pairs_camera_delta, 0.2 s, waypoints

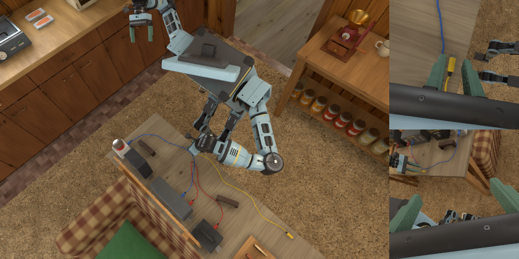R -277 -470 1314, 0 97 25, -86 -13 49, 110. L -18 84 1363, -39 8 92, 63 -70 33, 26. Base. Camera 1308, -5 -46 -89

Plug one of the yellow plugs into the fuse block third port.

R: position x=+0 y=+0 z=+0 | L: position x=+1 y=+11 z=+24 grip=-6
